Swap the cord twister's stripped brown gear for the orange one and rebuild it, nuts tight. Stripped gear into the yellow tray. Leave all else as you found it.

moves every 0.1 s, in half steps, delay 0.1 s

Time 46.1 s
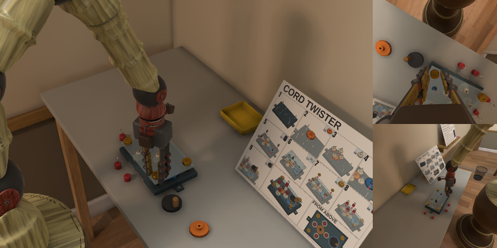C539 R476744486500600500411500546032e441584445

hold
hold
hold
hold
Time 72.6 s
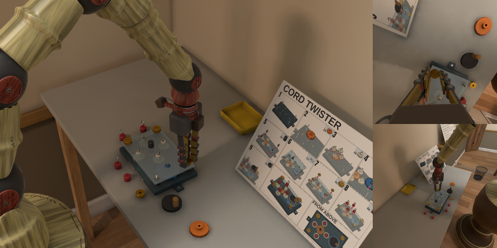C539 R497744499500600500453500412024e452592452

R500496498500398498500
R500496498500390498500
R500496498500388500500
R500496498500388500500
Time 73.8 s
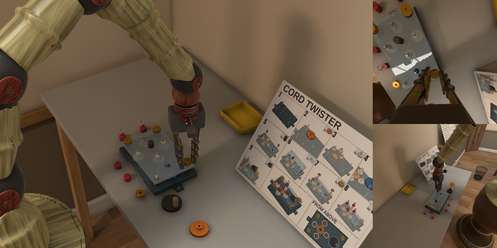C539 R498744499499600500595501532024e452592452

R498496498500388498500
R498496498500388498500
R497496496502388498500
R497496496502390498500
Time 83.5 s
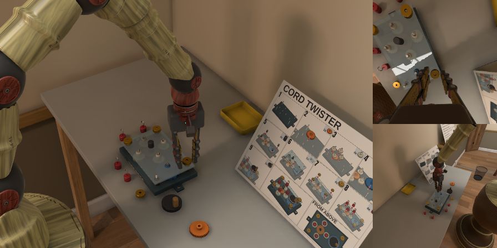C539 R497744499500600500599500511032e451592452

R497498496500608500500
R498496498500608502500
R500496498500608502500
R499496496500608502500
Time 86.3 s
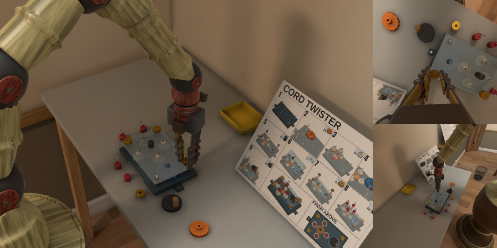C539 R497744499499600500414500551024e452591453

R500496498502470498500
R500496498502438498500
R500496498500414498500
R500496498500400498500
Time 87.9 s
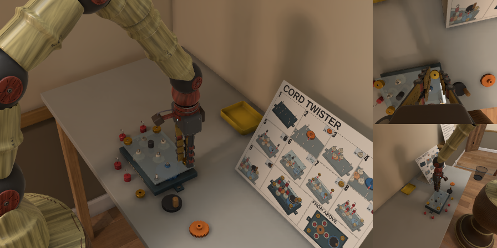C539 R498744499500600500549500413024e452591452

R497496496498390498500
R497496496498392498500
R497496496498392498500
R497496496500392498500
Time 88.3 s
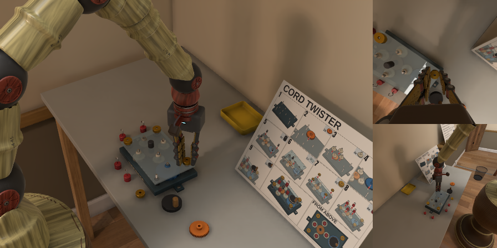C539 R498744499500600500597500476024e451591452

R497496496500390498500
R497496496500390498500
R497496496500392498500
R497496496500392498500
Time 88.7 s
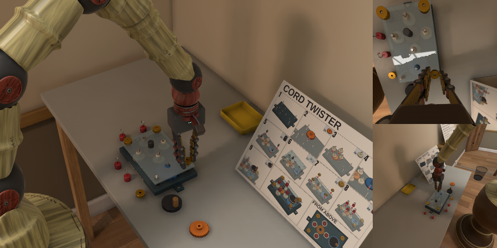C539 R497744500499600500584500554024e451591452

R499496496500390498500
R499496496500390498500
R499496496500392498500
R499496496500394498500
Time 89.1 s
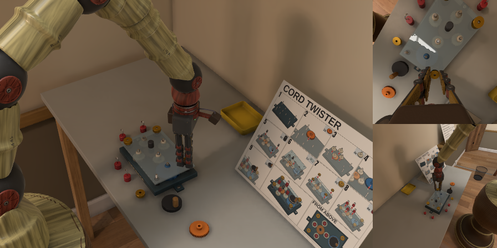C539 R497744499499600500519500598024e452592452

R499496496500406498500
R499496496500426498510
R499496496500460498508
R500496498500496500500
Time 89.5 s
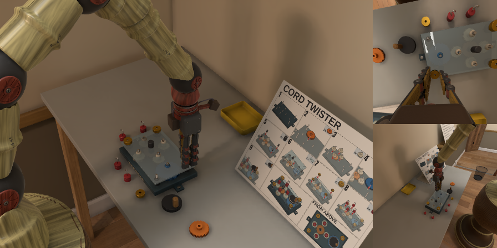C539 R497744499500600500453500588024e451592452

R500496498500532500500
R500496498500560500500
R499496496500584500500
R499496496500600500500
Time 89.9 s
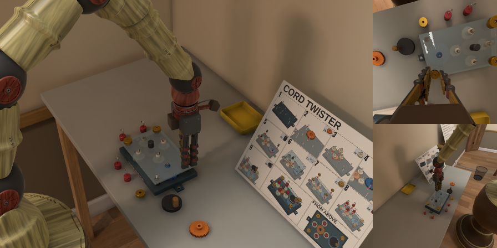C539 R497744499500600500469500595024e451592452

R499496496500608500500
R500496498502610500500
R500496498502608502500
R498496498500608502500
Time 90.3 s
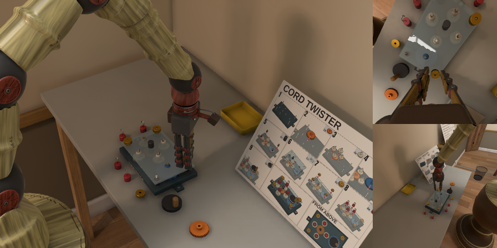C539 R497744499500600500544500590032e451591452

R500498498500608502500
R500498498500608500500
R499496496500608500500
R498496498500608502500
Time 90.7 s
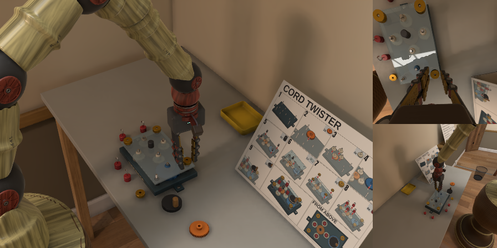C539 R497744499500600500595500530032e451592452

R498496498502608502500
R500496498502608500500
R499496496500608500500
R499496496500610502500
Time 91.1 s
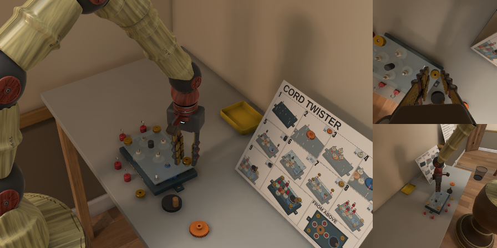C539 R497744499500600500588500452032e451591452

R500498498502610502500
R500498498502608502500
R497496496500608502500
R500496498500608502500
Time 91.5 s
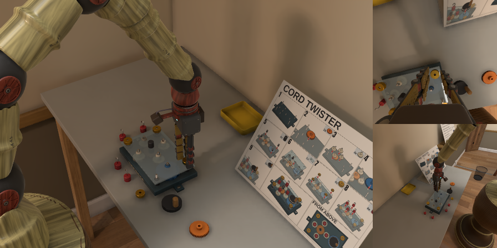C539 R497744499500600500526500403032e451591452

R500496498500608500500
R500496498500608500500
R497496496502608500500
R497498496502608502500
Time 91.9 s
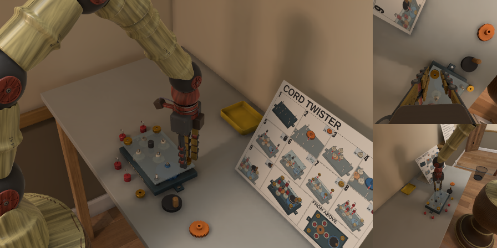C539 R497743499500600500448500414032e451591452

R499498496500608502500
R500496498500608500500
R500496498500608500500
R498496498502606500500
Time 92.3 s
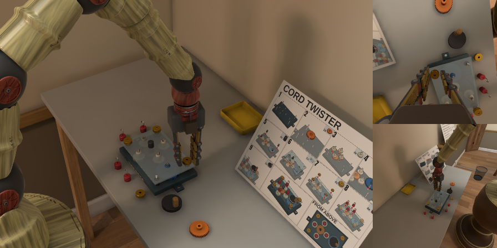C539 R497744499500600500402500478032e451592452

R500496498502592500500
R500496498500574502500
R500496498500542502500
R500498498500514500500
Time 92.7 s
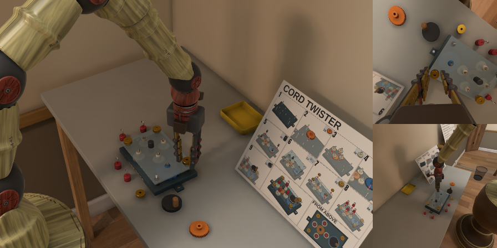C539 R497743499500600500411500545032e451592452

Re508496511
R497496496500500500468
hold
hold
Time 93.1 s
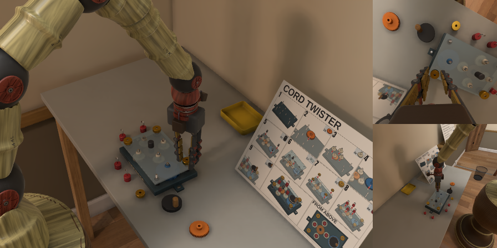C539 R497744499500600500414500550032e452591453

hold
hold
hold
hold
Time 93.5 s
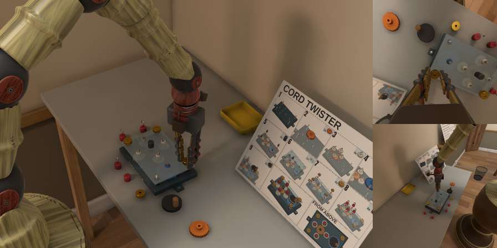C539 R497743499499600500414500550025e452591453

hold
hold
hold
R500498498502470498500
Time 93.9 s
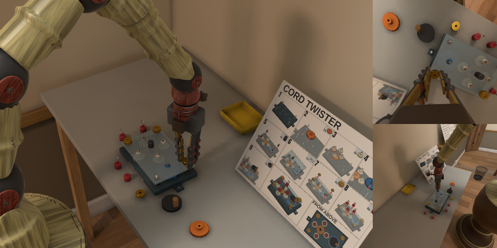C539 R497743499499600500414500550024e452591453

R500496498502438498500
R500496498500412498500
R500496498500396498500
R500496498500390498500
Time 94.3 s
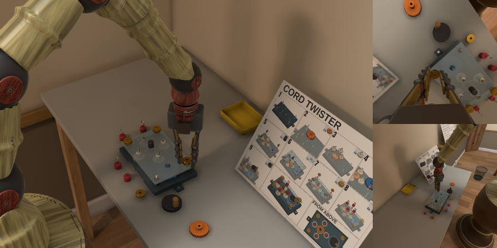C539 R497743499500600500400500503024e452591452

R500496498500390498500
R498496498500388498500
R498496498500388498500
R498496498500388500500
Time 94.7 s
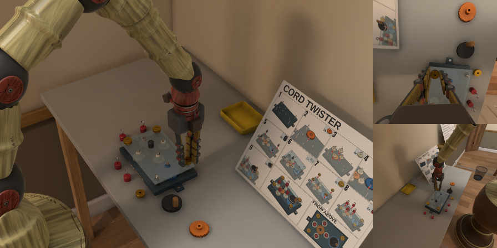C539 R497743499500600500430500428024e452591452

R498496498500388500500
R498496498500388500500
R498496498500390500500
R498496498500390500500
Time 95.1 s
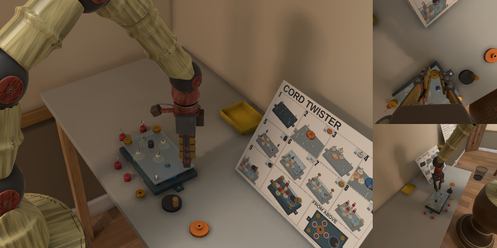C539 R498743499500600500506500400024e451591452

R497496496500388500500
R497496496500388498500
R497496496500388498500
R497496496500388498500
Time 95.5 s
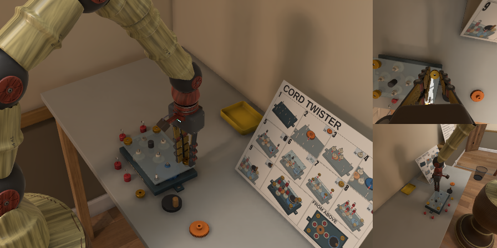C539 R498743499500600501578500437024e451591452

R497496496498388498500
R497496496498388498500
R497496496498392498500
R497496496500406498500
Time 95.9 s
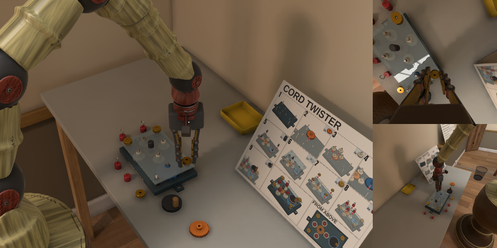C539 R497743499500600500599500515024e451591452

R499496496500424500500
R499494496500456500500
R499490496
R499490496500498500500
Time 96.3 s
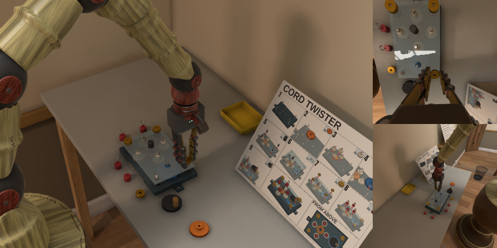C539 R497743499500600500582500557024e451591452

hold
hold
R499492496500512500500
R499486496500524500500
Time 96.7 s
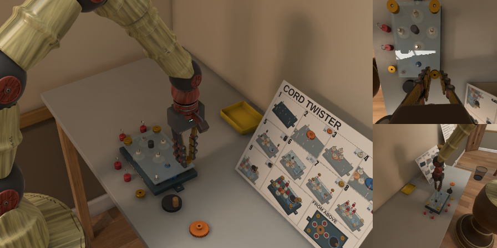C539 R497742499500600500583500556024e451590452

R501482494500530500500
R505482489500534500500
R508484485500538500500
R510486482500538500500
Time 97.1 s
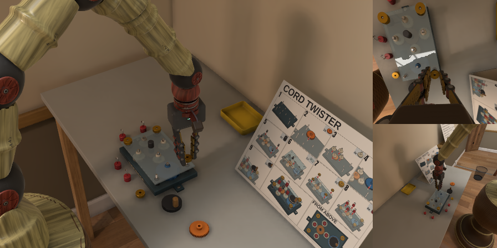C539 R498739498500600500594500535024e450589450

R516492473500538500500
R523498462500538500500
R525504460500538500500
R525506462500536500500
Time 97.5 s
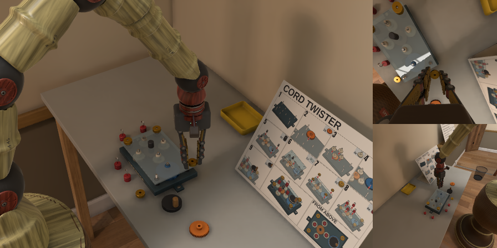C539 R502739492500600500600500507024e451588447

R521508465500536500500
R518508469500538500500
R511514478500538500500
R505520489500536500500
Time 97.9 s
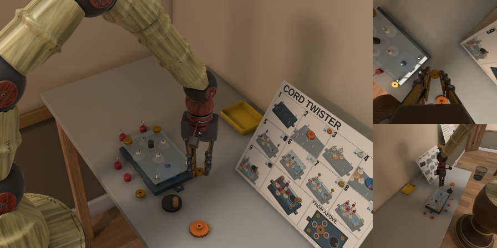C539 R507741486500600500598500479024e455589445

R501526494500536500500
R502528498500538498500
R499530496500538500500
R497532496500536500500
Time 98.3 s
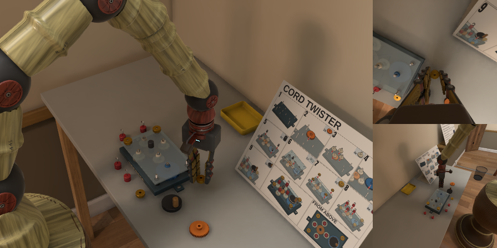C539 R507748485500600500588500453024e458592446

R500524498502536500500
R500516498502538500500
R500508498502538500500
R500506498500536500500
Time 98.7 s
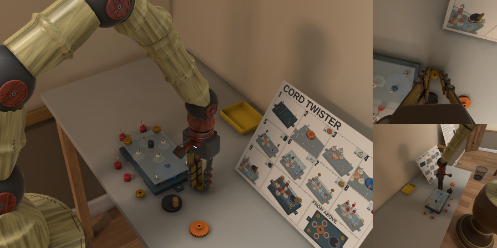C539 R507753485500600500572500430024e461596448

R500504498500532500500
R500504498500526500500
R499502496502516500500
hold
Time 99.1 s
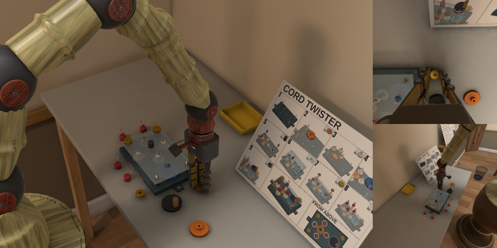C539 R507755485500600500555500417024e461597449

R497500496500500500500
hold
hold
R497500496500500500512
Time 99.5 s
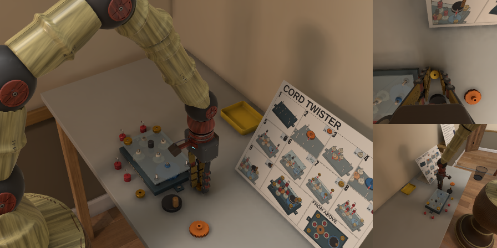C539 R507755485500600500554500416024e461597449

R497498496
hold
hold
hold
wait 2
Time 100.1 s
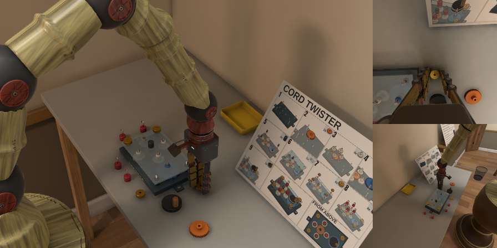C539 R507755485500600500554500416034e461597449

hold
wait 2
R500486498500506500500
R500472498500512500500
R500452498502518500500
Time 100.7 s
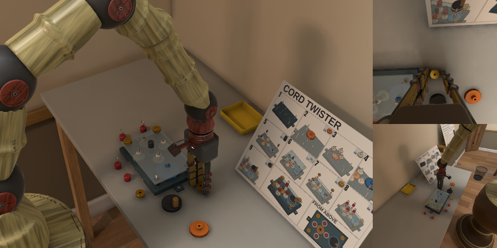C539 R507754485500600500553500415036e461597449

R498438498502522500500
R494436503500522502500
R488448514498522502500
R473464540500522502500
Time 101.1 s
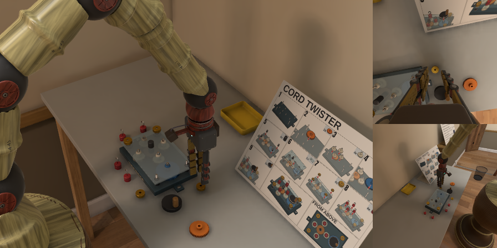C539 R506743485500600501539501408036e456590445

R458478562500522500500
R446486578500522500500
R440490587500522502500
R438490590500522502500
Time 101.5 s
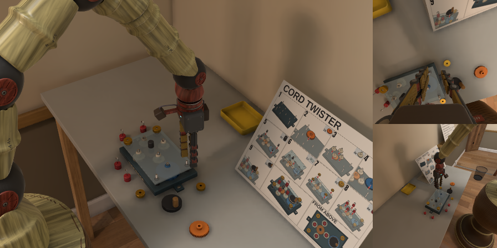C539 R499738498501600500524500403036e450588449

R438492590502522502500
R438490590502522502500
R440492587502520502500
R443494583502520502500
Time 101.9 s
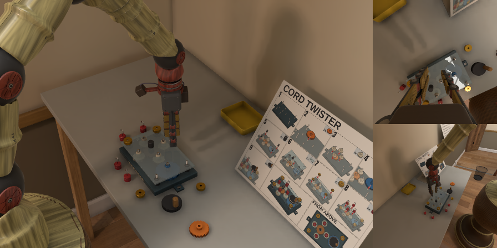C539 R486737518500600499507499400036e443590459

R450498572502522502500
R465504553502522500500
R478512529502522502500
R490520512502522502500
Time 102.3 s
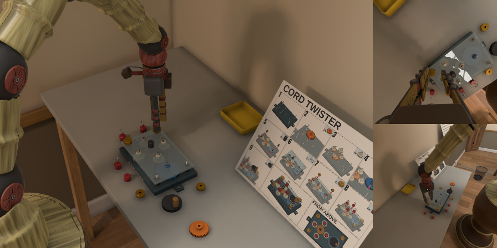C539 R475737534500600499491499400036e439593467

R496526501502522502500
R500524498502520500500
R500518498502516500500
R498508498
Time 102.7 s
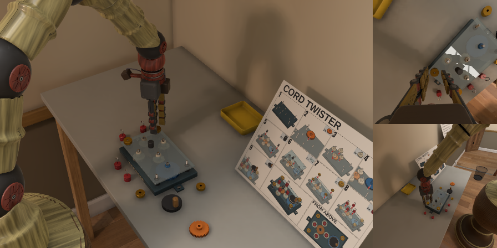C539 R474742535500600500475500403036e440597471

hold
R500496498
R499496496500500500464
hold
hold
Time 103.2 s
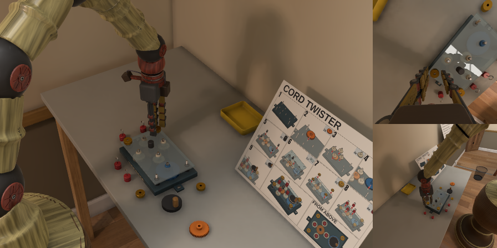C539 R474744535500600500472500404036e440598471

hold
hold
hold
hold
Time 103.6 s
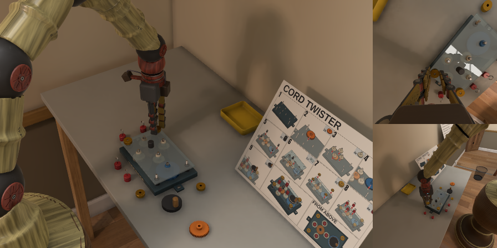C539 R474744536500600500472500404025e440598471

hold
hold
hold
R499496496500470500500
R499496496500438500500
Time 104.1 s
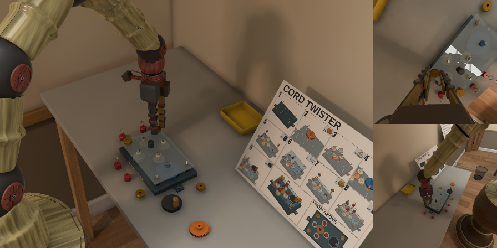C539 R474744536500600500472500404024e440598471

R500496498500412498500
R500496498502398498500
R500496498500390498500
R500496500500388500500
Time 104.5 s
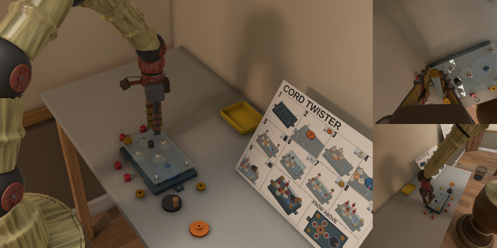C539 R474744535500600500531500405024e440597471

R500496500500388500500
R500496500500390498500
R498496500502390498500
R498496500502388498500
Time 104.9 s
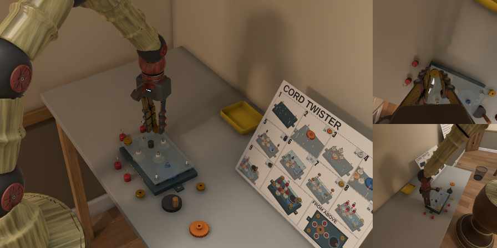C539 R474744535500600500591500458024e440598471

R498496500500388498500
R496496501500388498500
R496494501500388498500
R496494501502388500500
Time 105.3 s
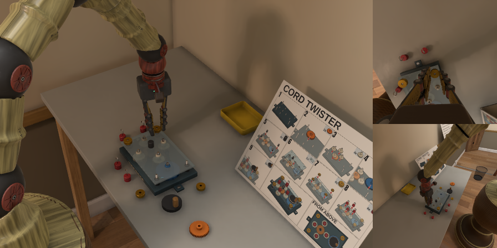C539 R475744535500600500592500539024e440598471

R496494501502388500500
R496494499502388500500
R494494499500388500500
R494494499500390500500
